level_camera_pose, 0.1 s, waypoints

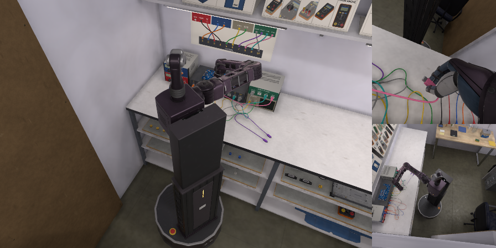R 173 1153 1252, 26 95 15, -71 29 -64, 10, tips 13 27 105, 18 51 105, 4 50 105, -10 46 102, -23 47 92. Base. Camera 2125, -2 76 65, 100 3 0
R543788563526595515429529436010t500500500i500500500m500500500r500500500l500500500 B500500500

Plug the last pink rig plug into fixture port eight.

R546790562524592532465539415000t502523491i499488496m500491496 B501500500
